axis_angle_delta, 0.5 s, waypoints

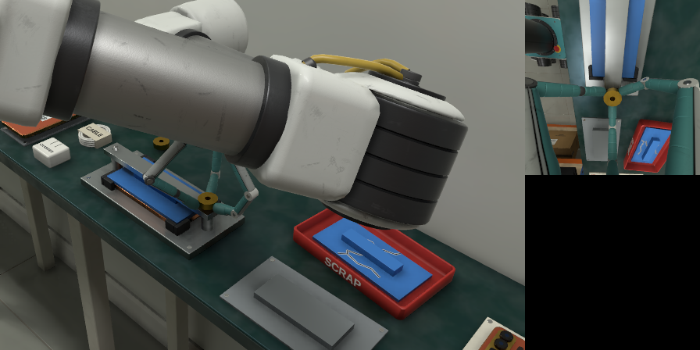R 450 -102 35, 0 0 -100, 90 -43 0, 24, tips 0 -18 166, 17 9 166, -16 9 167. Base. Camera -36 -615 623, 62 53 -58, 68 -73 6

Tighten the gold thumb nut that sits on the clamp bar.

position: 0.1 0.0 0.1; rotation: 0.00 0.00 -1.00 49.2; gripper: 2.4; thumb: 0.0 -0.1 0.0; index: 0.1 0.0 0.0; middle: 0.0 0.1 0.0
base: 0.0 0.0 0.0
